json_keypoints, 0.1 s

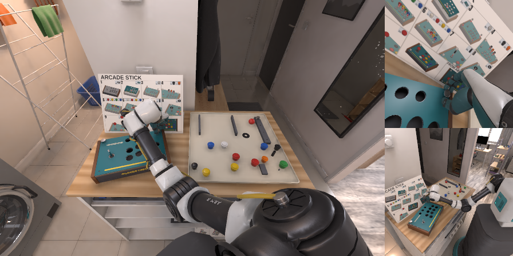R 600 -265 76, 0 0 -100, 77 -64 -1, 19, tips 16 31 124, 24 65 126, 6 65 125, -10 42 56, -22 42 51. Base. Head -38 42. Camera 72 -54 611, 57 -46 -69, -61 -79 2
{"arm": {"points": [600.9, -265.8, 196.3, 585.5, -252.7, 76.5, 615.5, -277.9, 76.2], "thumb": [16.1, 30.7, 123.7], "index": [24.4, 64.9, 125.8], "middle": [6.5, 65.1, 125.0], "ring": [-10.0, 42.1, 56.2], "little": [-21.8, 41.6, 51.1]}, "base": [0.0, 0.0, 0.000], "head": [-0.662, 0.733]}

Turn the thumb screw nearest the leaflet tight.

{"arm": {"points": [601.2, -266.4, 195.9, 579.1, -261.9, 76.1, 621.7, -270.3, 75.7], "thumb": [16.2, 28.8, 123.7], "index": [24.5, 66.3, 125.5], "middle": [6.5, 67.1, 124.8], "ring": [-10.6, 41.6, 56.8], "little": [-21.3, 41.2, 51.7]}, "base": [0.1, 0.0, 0.001]}
